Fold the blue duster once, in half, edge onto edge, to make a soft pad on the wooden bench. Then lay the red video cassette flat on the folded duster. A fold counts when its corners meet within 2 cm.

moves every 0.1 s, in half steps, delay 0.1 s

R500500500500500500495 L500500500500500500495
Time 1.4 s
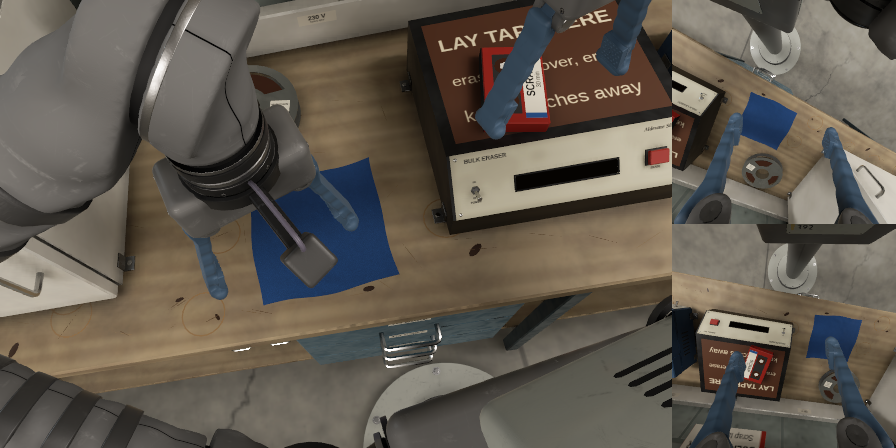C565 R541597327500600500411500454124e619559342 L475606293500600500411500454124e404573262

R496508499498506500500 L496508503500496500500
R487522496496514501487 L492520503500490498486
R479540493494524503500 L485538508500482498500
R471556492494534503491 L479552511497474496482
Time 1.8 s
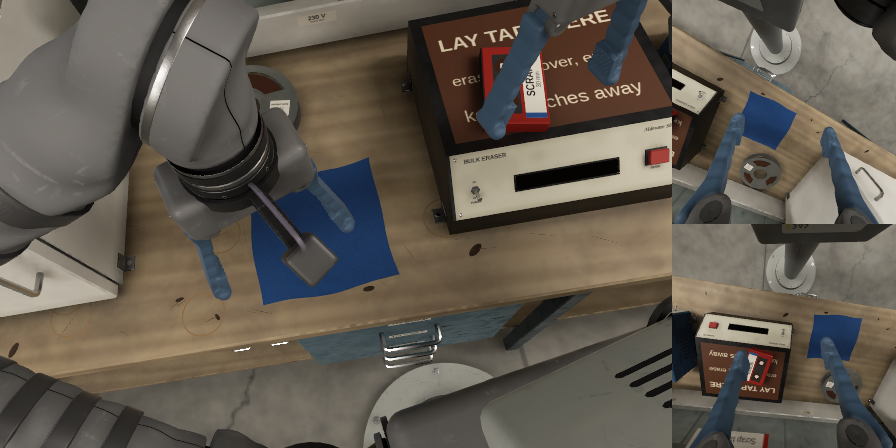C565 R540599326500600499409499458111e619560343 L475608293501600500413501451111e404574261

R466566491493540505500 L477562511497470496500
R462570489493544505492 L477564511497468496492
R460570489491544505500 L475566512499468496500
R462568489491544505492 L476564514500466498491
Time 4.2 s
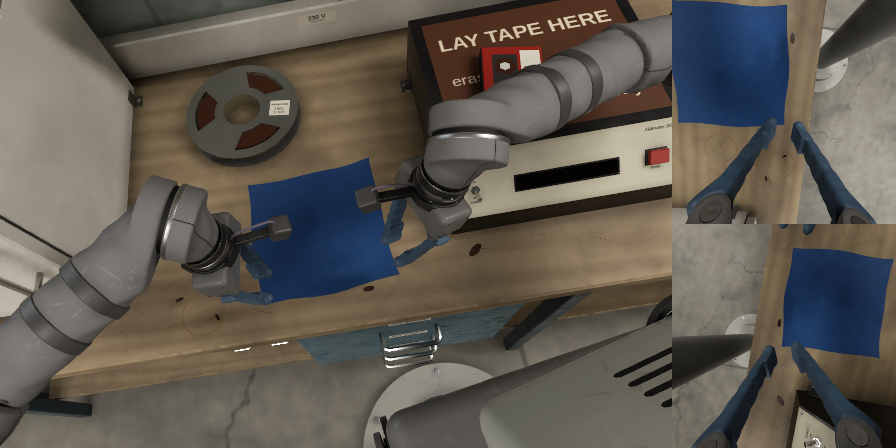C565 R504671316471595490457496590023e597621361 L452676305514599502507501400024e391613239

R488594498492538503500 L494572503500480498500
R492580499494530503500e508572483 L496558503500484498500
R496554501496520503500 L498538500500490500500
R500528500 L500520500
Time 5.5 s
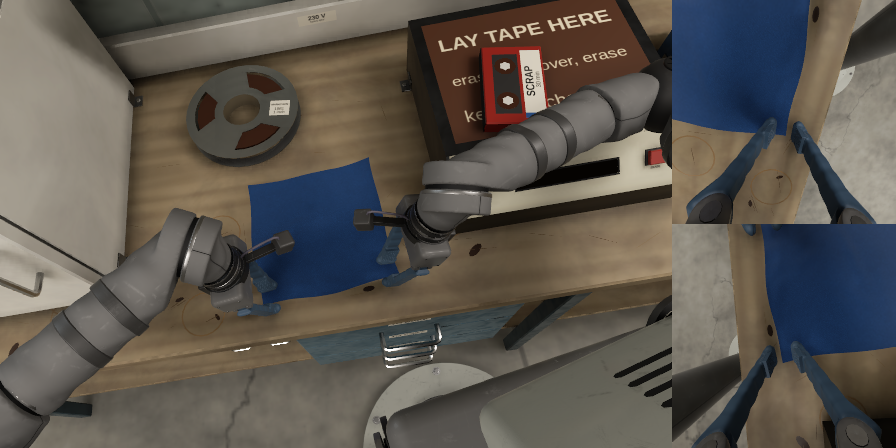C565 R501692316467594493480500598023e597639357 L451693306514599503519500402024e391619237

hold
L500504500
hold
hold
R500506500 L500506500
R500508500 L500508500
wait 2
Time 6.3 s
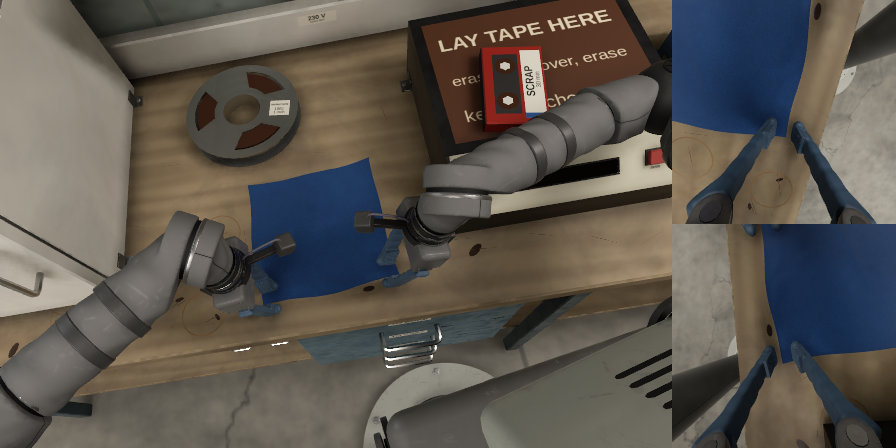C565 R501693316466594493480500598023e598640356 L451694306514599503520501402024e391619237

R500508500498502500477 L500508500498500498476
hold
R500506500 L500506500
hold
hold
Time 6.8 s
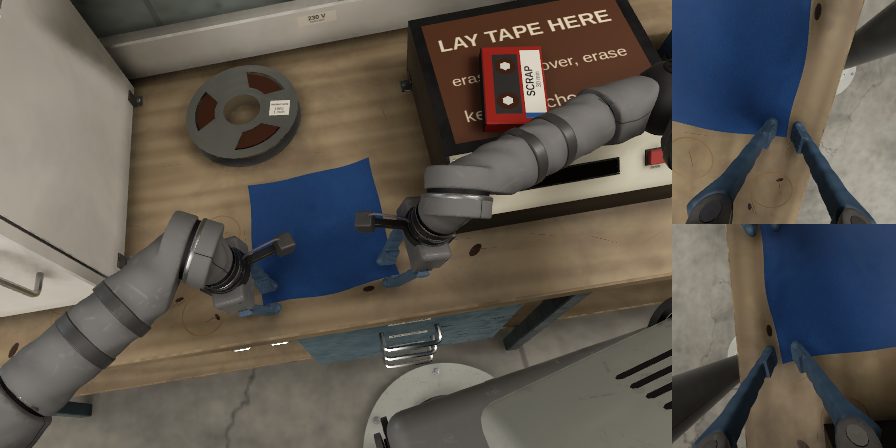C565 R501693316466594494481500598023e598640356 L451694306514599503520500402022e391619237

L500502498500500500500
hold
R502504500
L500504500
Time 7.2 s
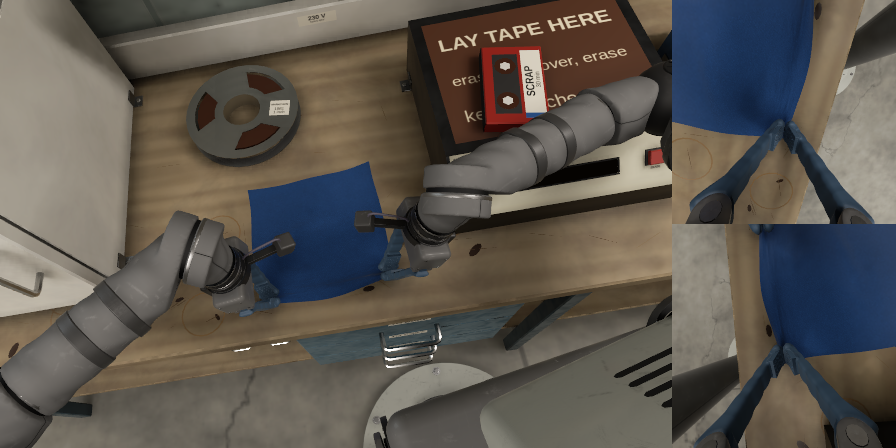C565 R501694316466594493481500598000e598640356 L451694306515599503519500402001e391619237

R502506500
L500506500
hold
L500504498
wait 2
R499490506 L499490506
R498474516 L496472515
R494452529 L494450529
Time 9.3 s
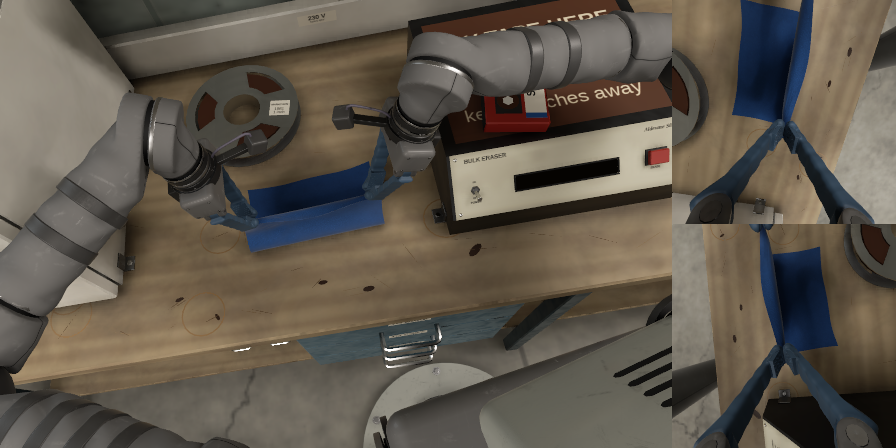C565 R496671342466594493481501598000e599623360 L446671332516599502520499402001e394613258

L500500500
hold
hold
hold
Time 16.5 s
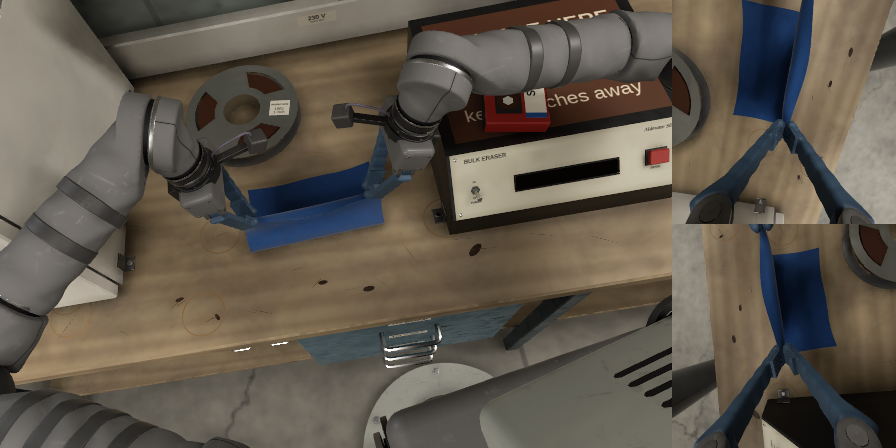C565 R496671343466594493481500598000e599623360 L445671333516599503520500402001e394613258

R488536570500498500500 L486538571
R486544575 L484546573
R486550573 L486552571500498502500
R487552562e487530496 L486552561
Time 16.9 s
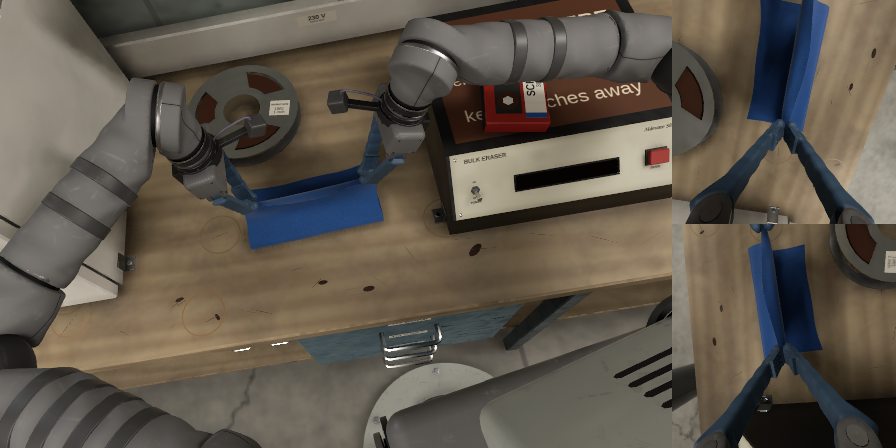C565 R493676354467594492480501598000e598625360 L443677344516599502520499402001e397615266

R489552552 L489552552
R492552546 L490552546
R492550542 L493552539
R495546533 L494546531
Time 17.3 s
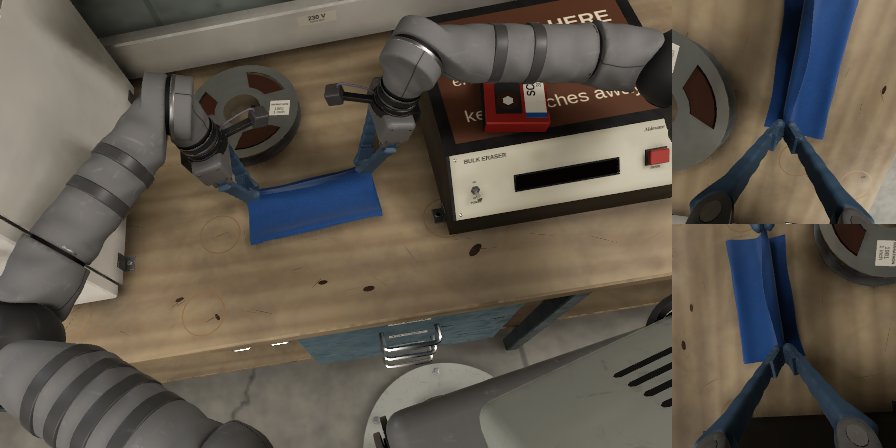C565 R491684363467594492480501598000e596630359 L441684352515599502521499402001e401619274

R495536523502500500520 L495536523502500500519
R498522512 L496522513
L499510506
hold
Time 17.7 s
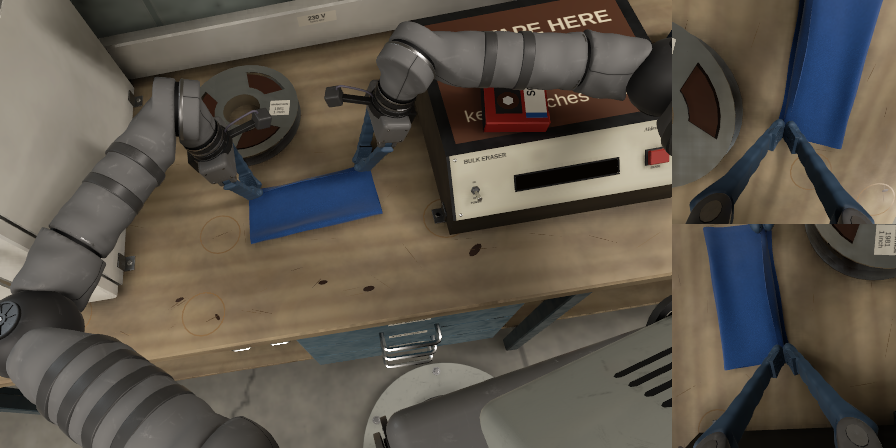C565 R490691368467594493480501598000e594633358 L440692357515599502521499402001e403622277

hold
hold
hold
hold
hold
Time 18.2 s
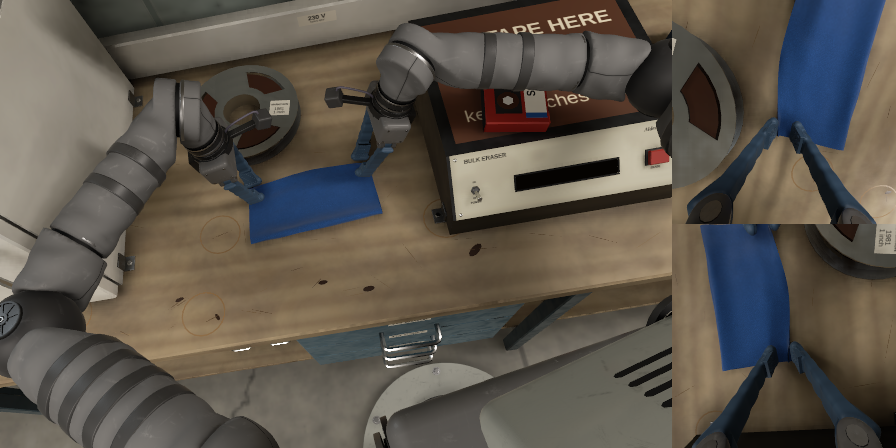C565 R490692368467594493480500598020e594633358 L440693358515599503521499402020e403622277

R502474498 L500472500
R503444495 L500442498500498500510
R509406493 L501404492498486502500
R515384490 L503384481496472503520
R518372487498500500500 L505372477496462503500
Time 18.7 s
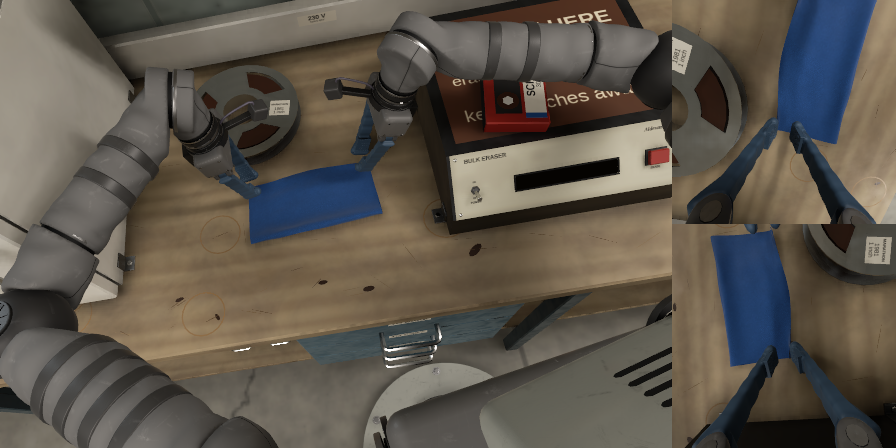C565 R491685368466594493480500598020e595628359 L440685357515599503523499403020e402619277

R522368485 L511370474494458503520
R531372477e523434505 L527382480494456503500
R542380470500500500520 L549396491494454503514
R563400457 L579418505495456505500
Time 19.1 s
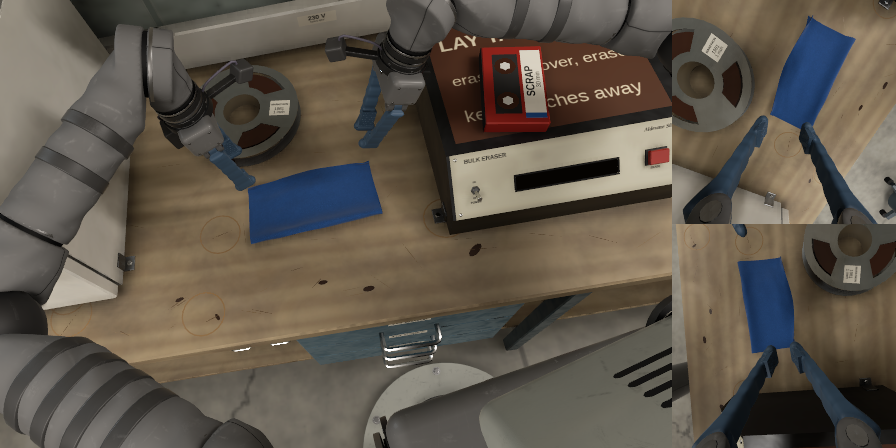C565 R495662365466594493480500598020e599616361 L442663354513599504545498411051e401609275

R581422444500500500539 L603436516495458505512
R597452432498500498500 L621458525494462503500
R607472426498500498540 L628472531496466503511
R610490422498498498540 L630484534496468503500
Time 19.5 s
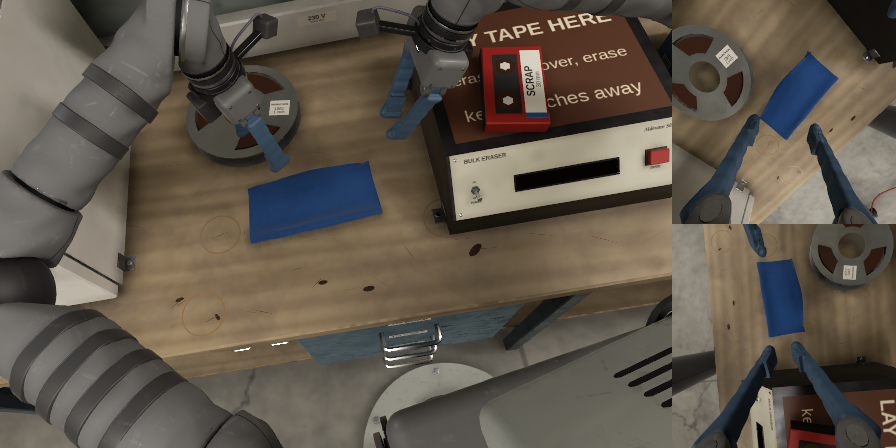C565 R507647357466594494480499598033e610609360 L458651355509600504566497425076e407603284

R612494422498498498537 L632488536496470503510
R612498422 L632488536498470502500
R612496422498500498525 L630490536498470502511
R612498422 L630490536498468502500
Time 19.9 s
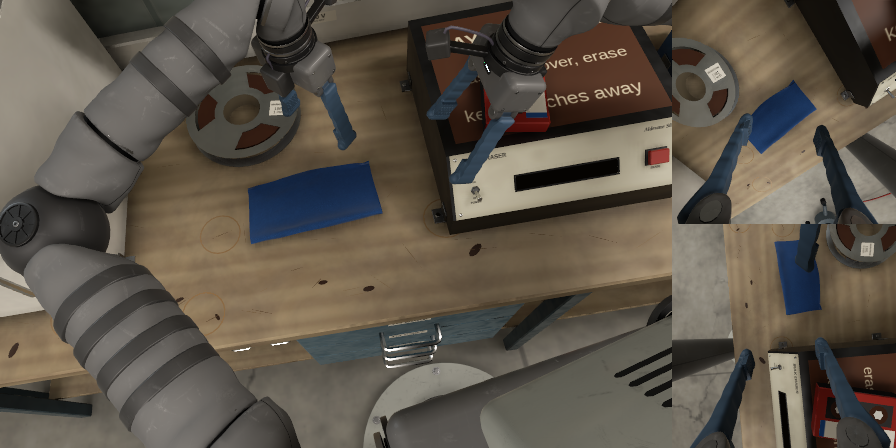C565 R526645344466594494480499598096e628609356 L480648362507600503579497439097e420601299

R608496424498500500513 L632490536498468502511e605498574
R594498434 L632490536498470502500
R572498450 L632492534498470502505
R542500470 L632494532498470502500
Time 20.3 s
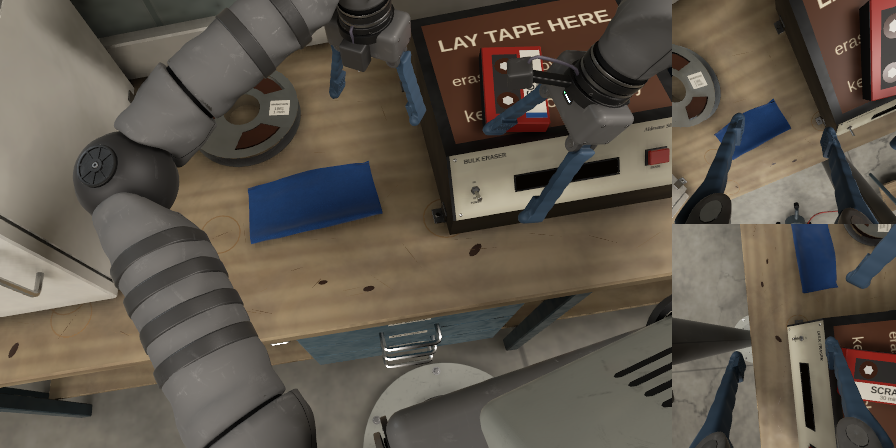C565 R545645331465594494480499598124e645610348 L502646368504600503589497455119e438600313

R520502485 L631496530498470502500
L633498528498470500500
L633500528498470500500
L635502525500472502500e643502522
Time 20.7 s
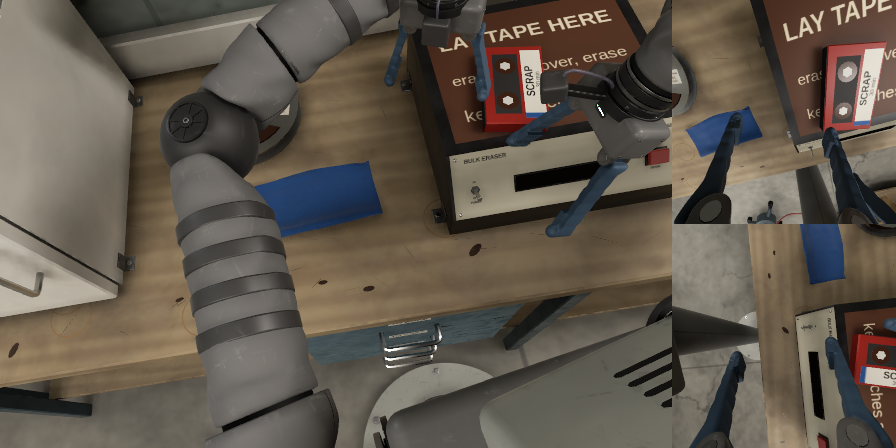C565 R550645327466594493480500598124e651610344 L525646374502600501596498472123e460598321

L631502524500472502500
L612504521500476502500
L585502516500482500500
L550502509500490500500
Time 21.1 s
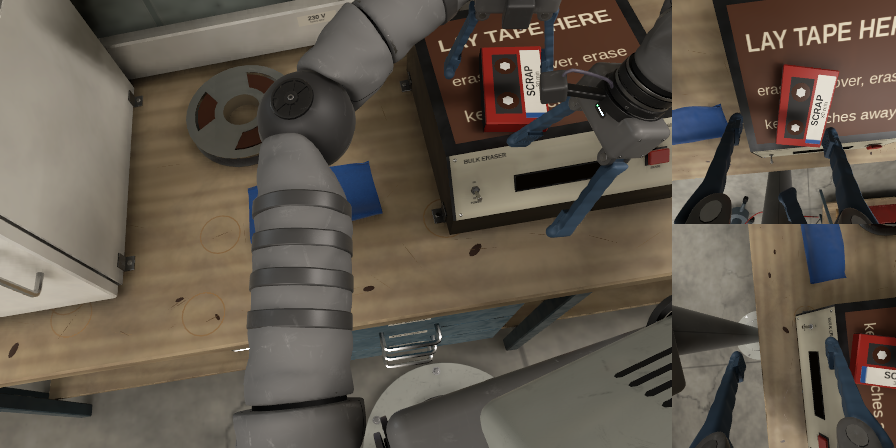C565 R550645327466594493480500598124e651610344 L547646378501600500599499488123e485597324

L523500505502496500500
hold
hold
hold
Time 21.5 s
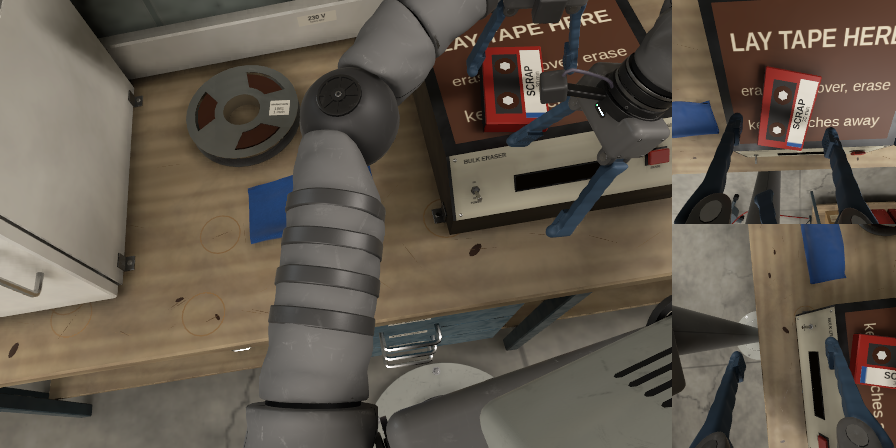C565 R550645327466594493480500598124e651610344 L553646379500600500600500493123e493597323

L503522504
L503544506
L503560506
L503560504
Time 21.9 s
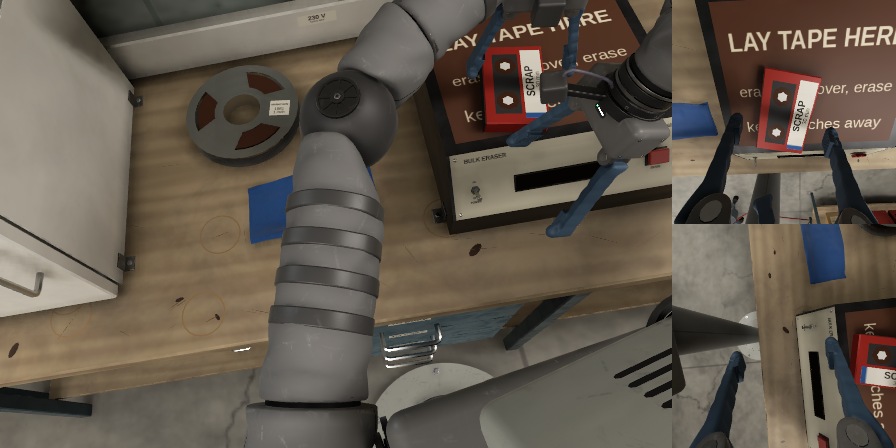C565 R550645327466594493480500598124e651610344 L554649379501600501600499493123e492599324

L500556502
L500552500
L500534500
L500518500
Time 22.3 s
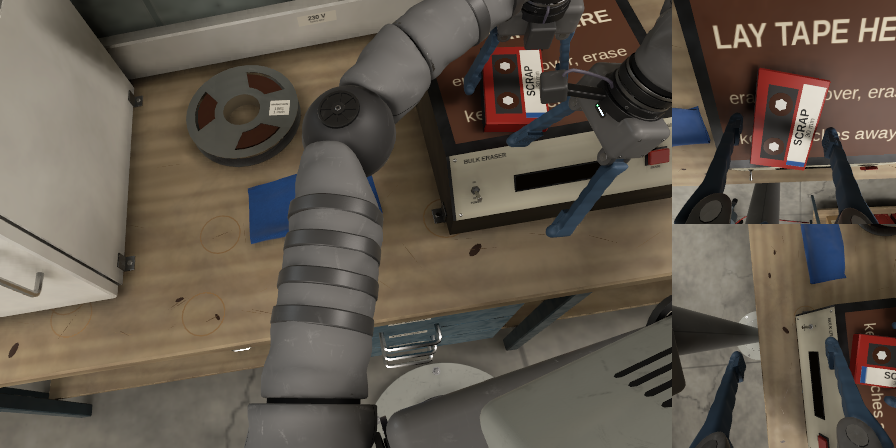C565 R550645327466594493480500598124e651610344 L554659380501600501600500493123e492605324

hold
L500500500500500500465
L500500500
hold
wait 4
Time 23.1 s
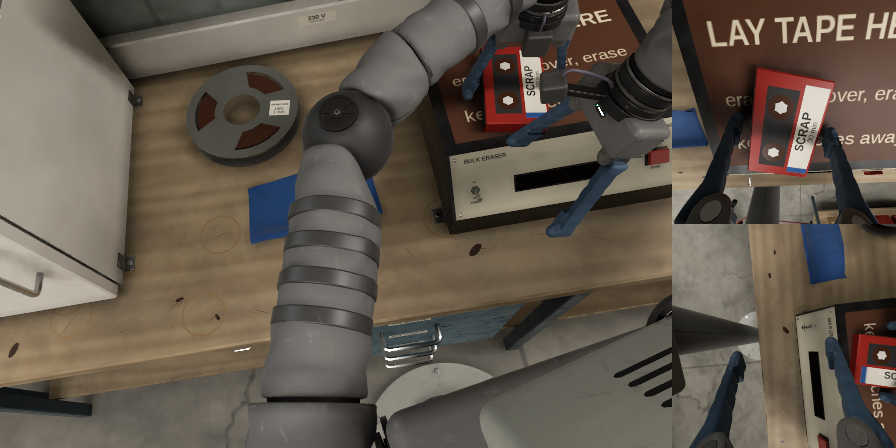C565 R550645327466594493480500598124e651610344 L554661380501600501600499493123e491606325

hold
hold
hold
hold
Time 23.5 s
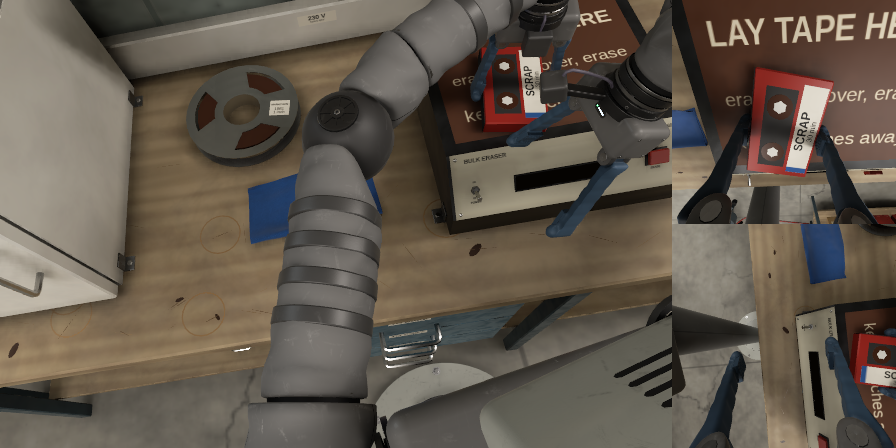C565 R550645327466594493480500598124e651610344 L554661380501600501600499493096e491606325

hold
L500478500
L500456500
L500436500
L500434500
L500454500
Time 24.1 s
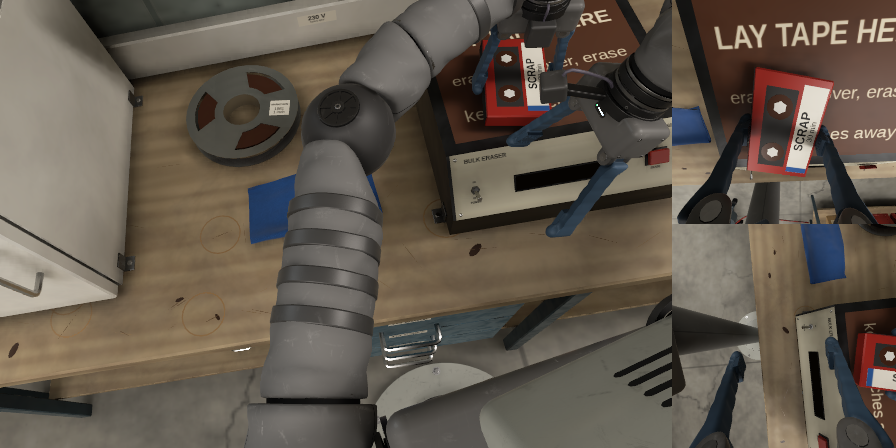C565 R550645327466594493480500598124e651610344 L554656380501600501600499493096e492603324

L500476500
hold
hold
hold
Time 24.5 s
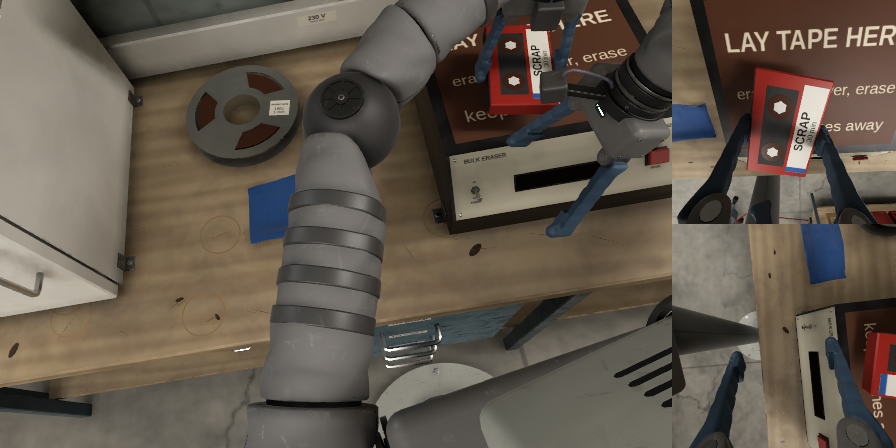C565 R550645327466594493480500598124e651610344 L554650380501600501600499493096e493599324

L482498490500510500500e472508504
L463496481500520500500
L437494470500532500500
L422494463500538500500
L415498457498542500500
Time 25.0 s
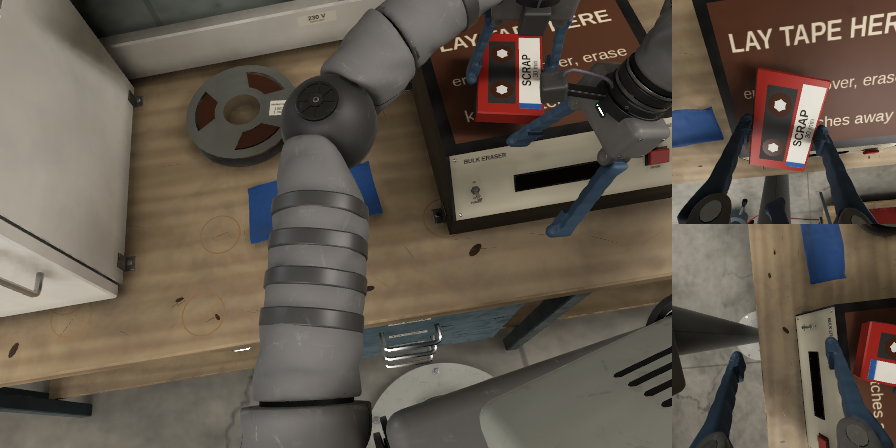C565 R550645327466594493480500598124e651610344 L549649377501600501599500483089e485599324

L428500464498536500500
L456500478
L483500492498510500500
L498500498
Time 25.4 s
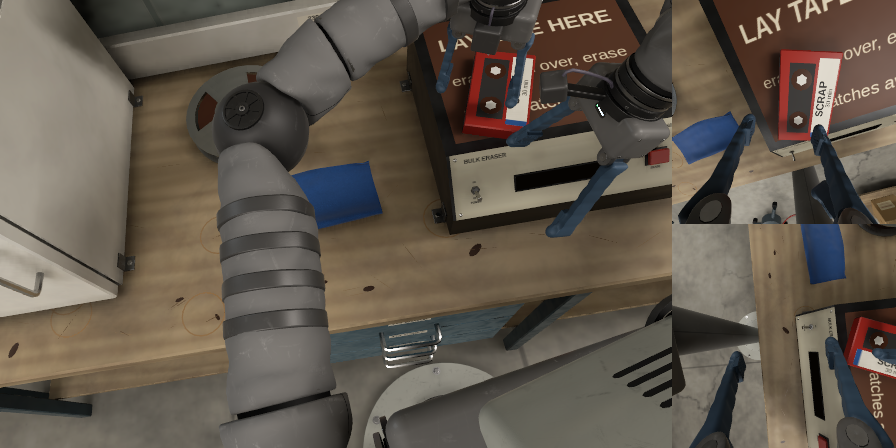C565 R550645327466594493480500598124e651610344 L537649371501600501593500463088e469599323

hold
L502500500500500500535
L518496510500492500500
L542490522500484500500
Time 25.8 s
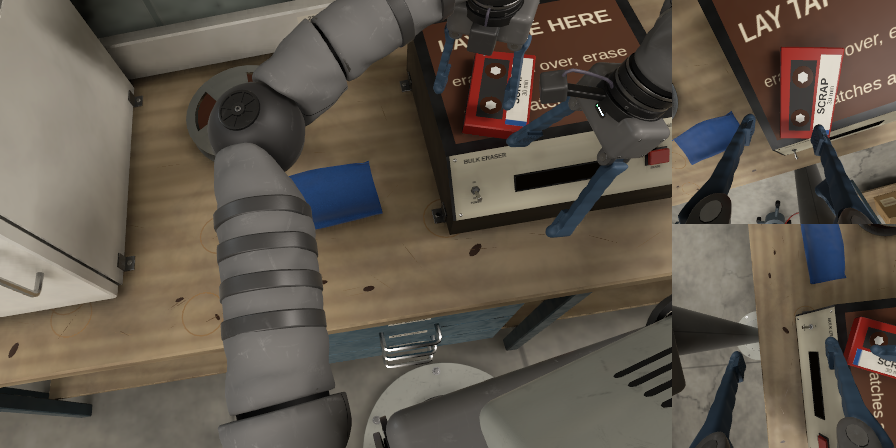C565 R550645327466594493480500598124e651610344 L536649371501600501592499462088e469599323

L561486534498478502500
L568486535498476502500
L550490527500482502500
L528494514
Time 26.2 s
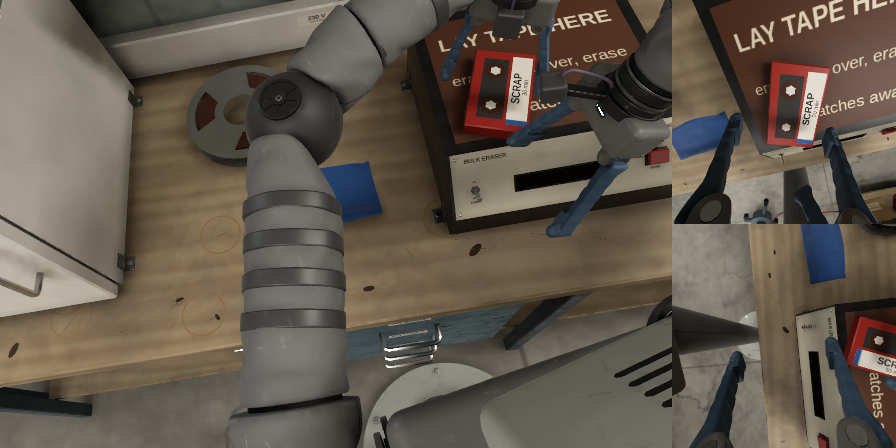C565 R550645327466594493480500598124e651610344 L545647376500600499596500472123e481597324

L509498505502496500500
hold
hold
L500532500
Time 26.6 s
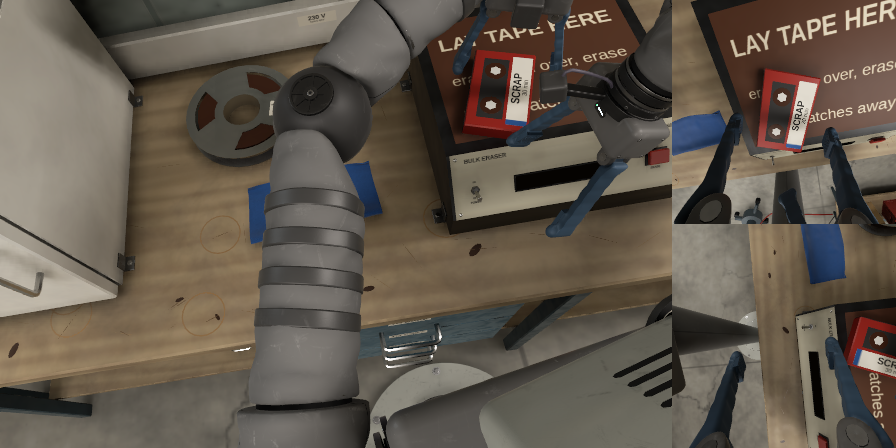C565 R550645327466594493480500598124e651610344 L548646378500600500597500477123e486596324

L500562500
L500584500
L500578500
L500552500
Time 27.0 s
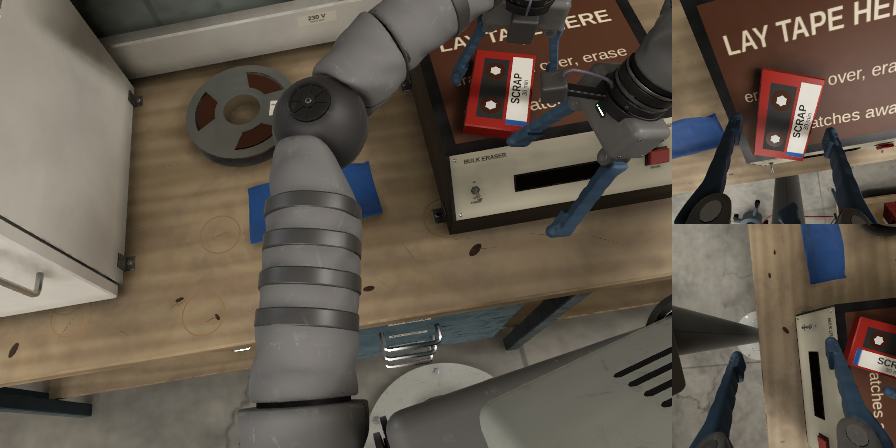C565 R550645327466594493480500598124e651610344 L548654378500600500597500477123e485601324

hold
hold
L500500500500500500465
hold
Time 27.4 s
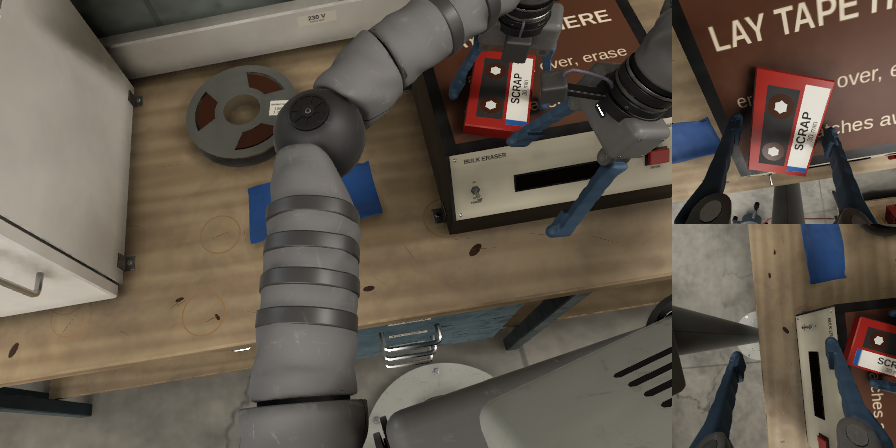C565 R550645327466594493480500598124e651610344 L548661378500600500597500477123e484605325

hold
L500500500
hold
hold
hold
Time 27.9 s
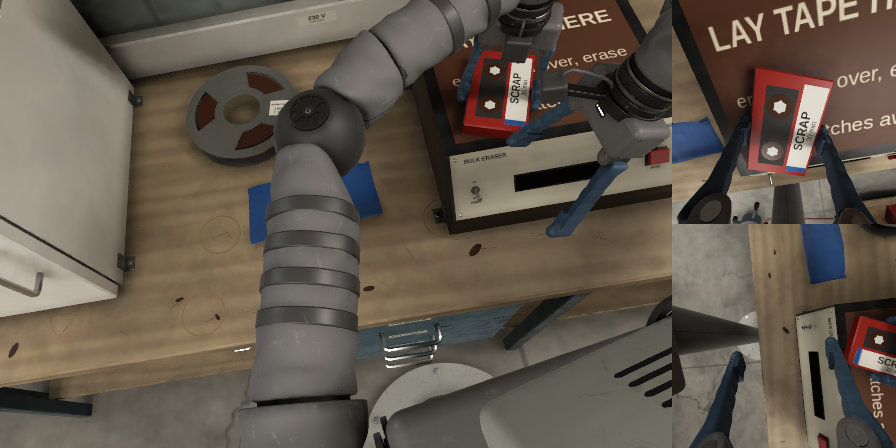C565 R550645327466594493480500598124e651610344 L548661378500600500597500477096e484605325

hold
L500478500500500500490
L500456500e506478497
L500436500
L500436500
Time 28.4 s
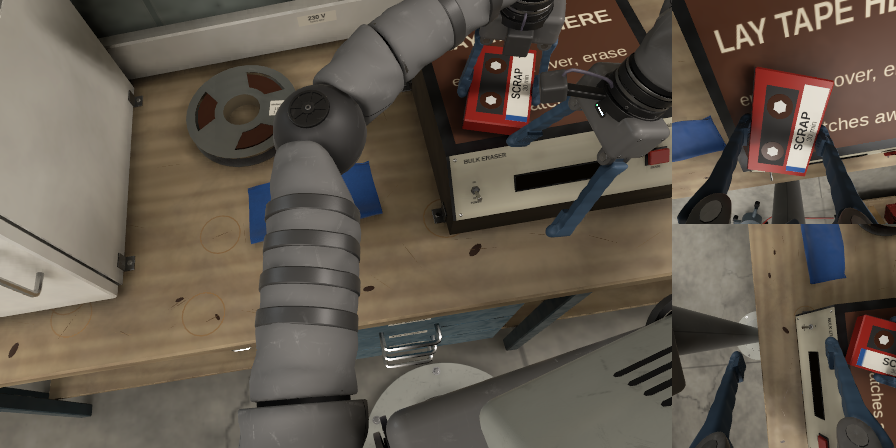C565 R550645327466594493480500598124e651610344 L548657378500600500597500476096e484604325

L500454500
hold
L502492500
hold
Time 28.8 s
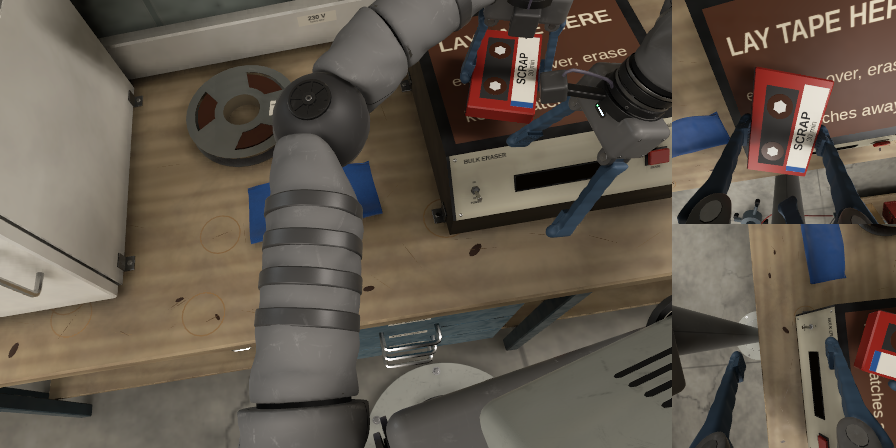C565 R550645327466594493480500598124e651610344 L548650378500600500597500477096e485598324

L500498500
L496498499500502500500
L481498491500510500500
L459496480500520500500
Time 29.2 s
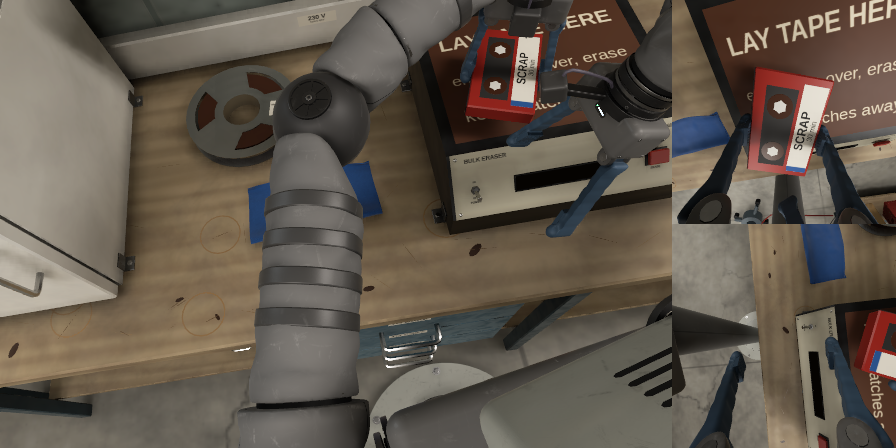C565 R550645327466594493480500598124e651610344 L548650378500600500597500476096e485598324

L435496469500530500500
L417496459498538500500
L409496456498544500500
L407498455498546500500
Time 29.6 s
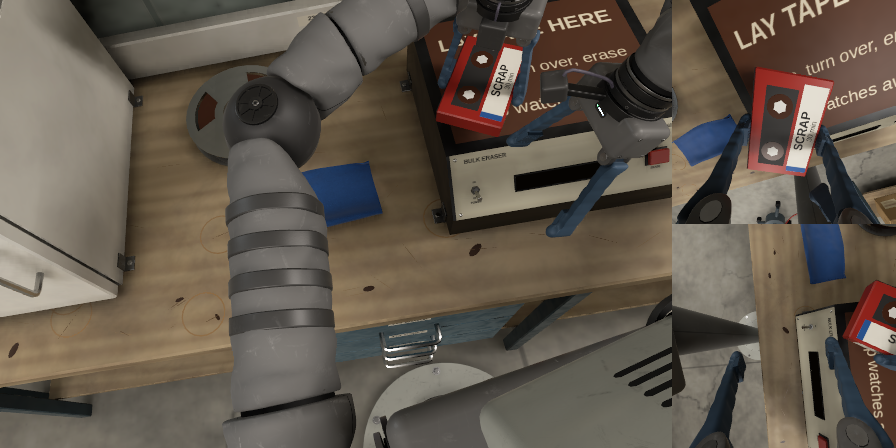C565 R550645327466594493480500598124e651610344 L537649372500600501591501459096e473598324

L409500456498546500500e398502476
L410504460498546500500
L414506464498546500500
L412510466498546500500
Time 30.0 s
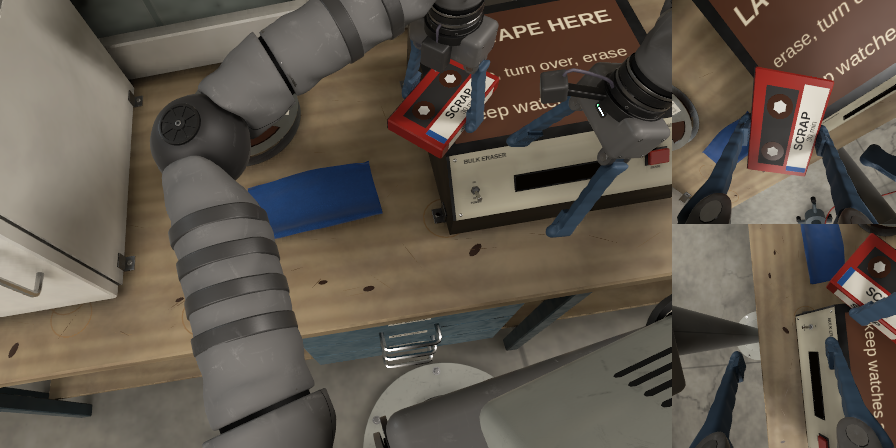C565 R550645327466594493480500598124e651610344 L522649365500600501576500435096e455598320

L406516465498542500500
L396522464498540500500
L386532466498536500500
L380542468500534500500e401522439
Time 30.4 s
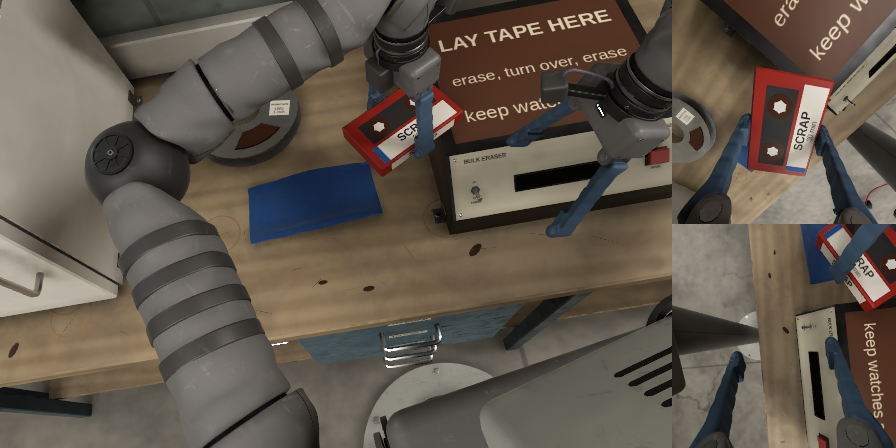C565 R550645327466594493480500598124e651610344 L505653359500600500558500418096e439598313

L379552473498534500500e406530436
L380560477500534500500
L384568480498536502500
L391576483500536502500
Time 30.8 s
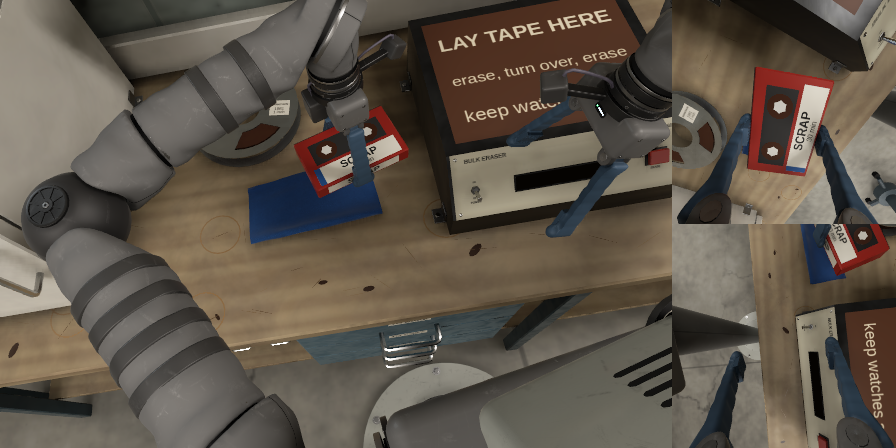C565 R550645327466594493480500598124e651610344 L485662354501600500540500408096e422603302

L407584487500530502500
L426590490500524500500
L449594493500514500500
L469592496
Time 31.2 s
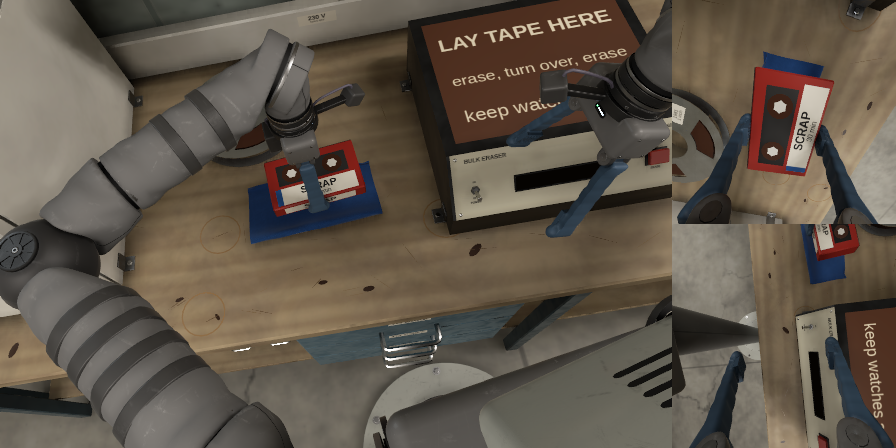C565 R550645327466594493480500598124e651610344 L469676352500600500523500403096e412609292

L484578498
L494560499
L498534500
hold
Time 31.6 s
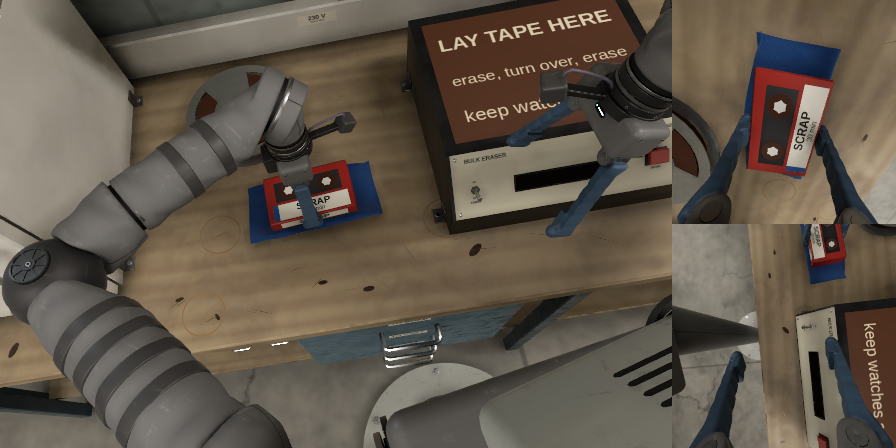C565 R550645327466594493480500598124e651610344 L466689351500600500521500402096e410616290

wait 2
L500500500
L500504500
L500508500
L500512500
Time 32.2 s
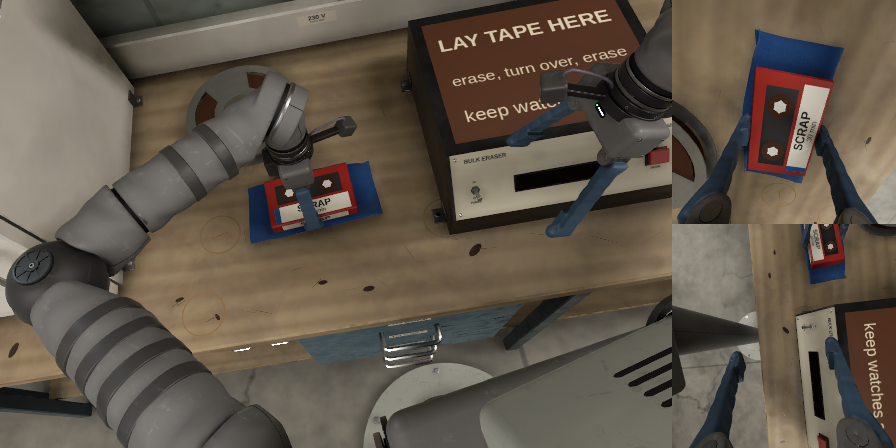C565 R550645327466594493480500598124e651610344 L466691351500600500521500402096e410617289

L500514500
L500514500
L500512500
L500498500
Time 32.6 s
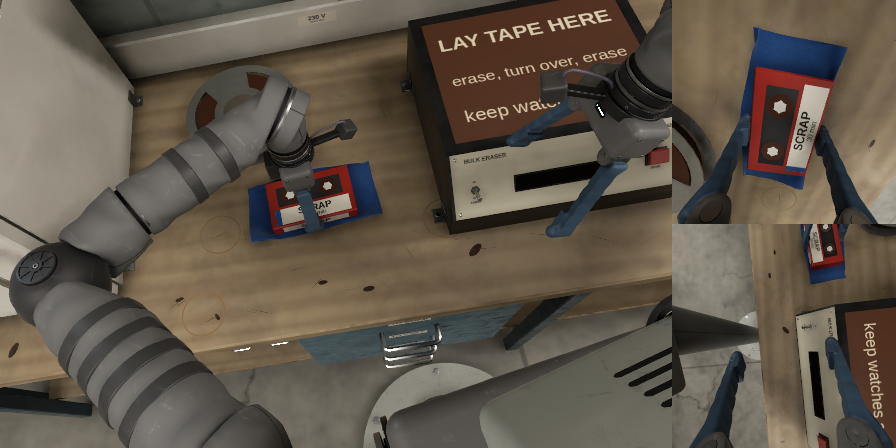C565 R550645327466594493480500598124e651610344 L466693352500600500521500402096e411618290

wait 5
L500500498500500500523
hold
hold
hold
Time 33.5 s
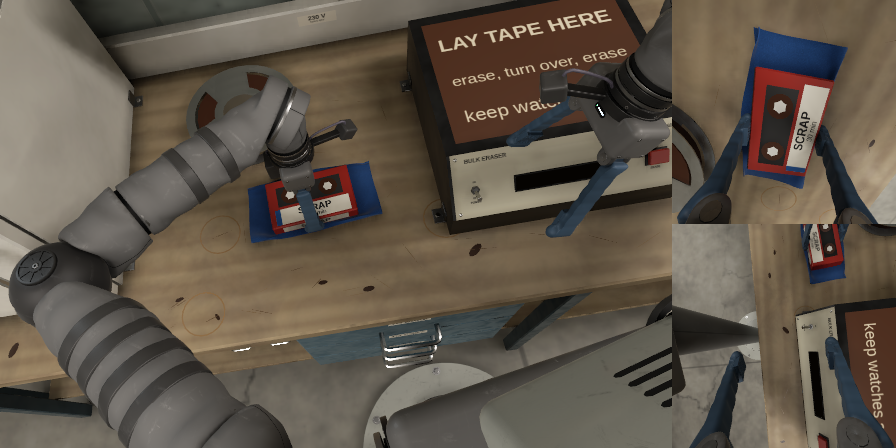C565 R550645327466594493480500598124e651610344 L466693351500600500521500402096e411618290

hold
hold
L500496500
L500476500
L502450500
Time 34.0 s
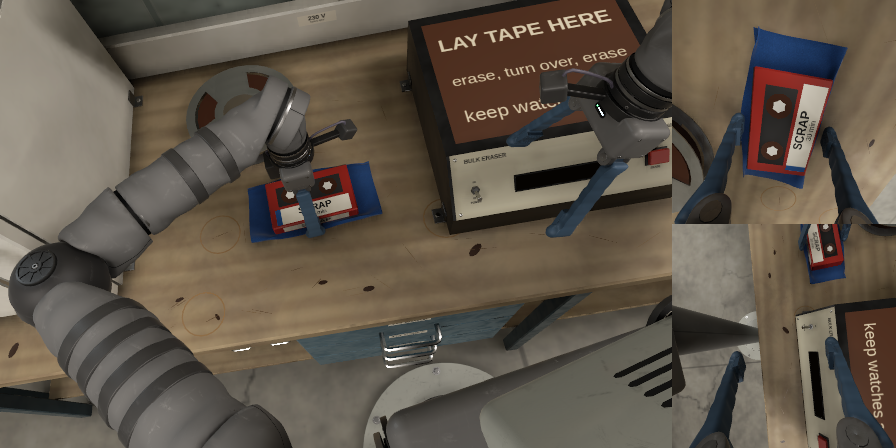C565 R550645327466594493480500598124e651610344 L466693351500600500521500402119e411618289

L503420495
L506404485
L510398468
L516400453498500500504
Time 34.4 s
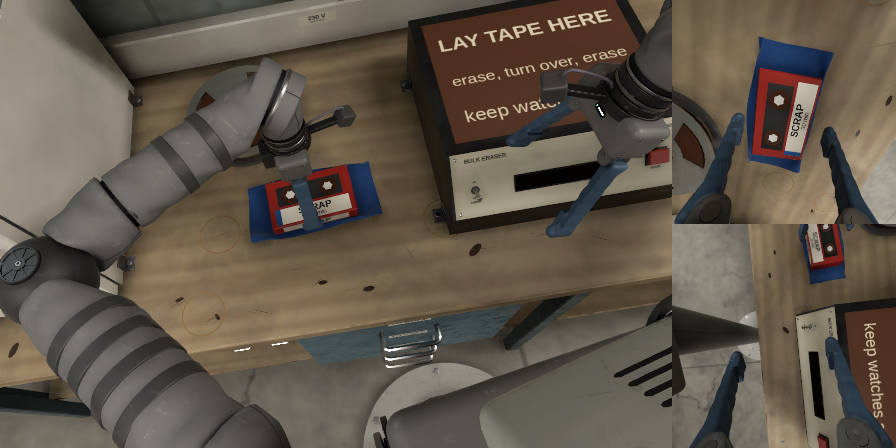C565 R550645327466594493480500598124e651610344 L466684351500600500522500402119e410612289

L520406441
L521414436498500500505
L518428443
L512446456
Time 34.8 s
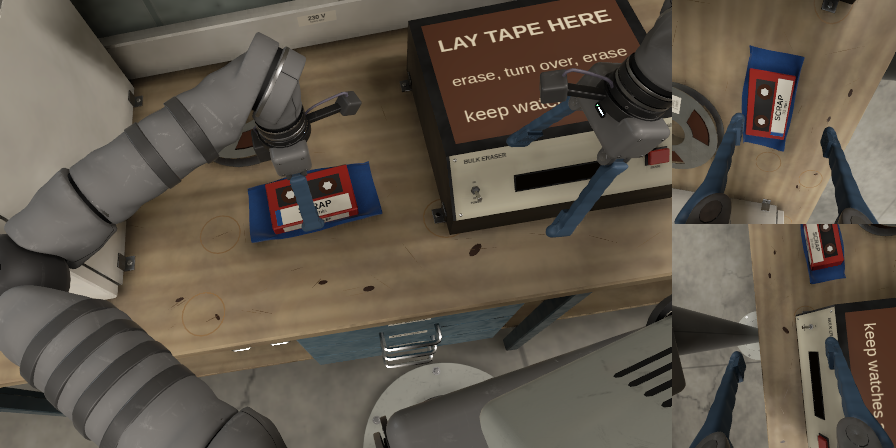C565 R550645327466594493480500598124e651610344 L470665342500600500522501402119e408603285

L507468475
hold
hold
hold
